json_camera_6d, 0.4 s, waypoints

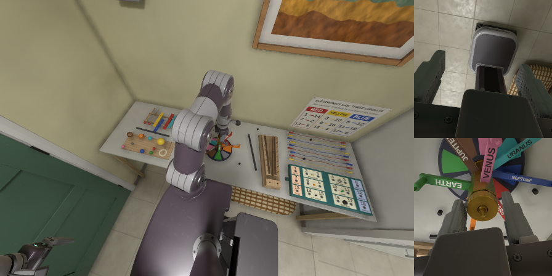R 88 -11 884, 0 52 85, -24 -83 51, 48. L -507 408 465, 0 53 85, 26 -82 51, 94. Base. Head -75 58. Camera 923, 0 -53 -85
{"right": {"position": [0.088, -0.011, 0.884], "rotation": [-0.971, 0.206, -0.124, -0.241, -0.826, 0.509], "gripper": 0.048}, "left": {"position": [-0.507, 0.408, 0.465], "rotation": [-0.966, -0.220, 0.139, 0.260, -0.818, 0.513], "gripper": 0.094}, "base": [0.000, 0.000, 0.000], "head": [-1.308, 1.011]}

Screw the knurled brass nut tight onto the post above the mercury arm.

{"right": {"position": [0.088, -0.011, 0.884], "rotation": [-0.681, 0.622, -0.387, -0.732, -0.579, 0.358], "gripper": 0.034}, "left": {"position": [-0.508, 0.408, 0.465], "rotation": [-0.966, -0.219, 0.139, 0.260, -0.819, 0.512], "gripper": 0.094}, "base": [0.000, 0.000, 0.000], "head": [-1.307, 1.011]}
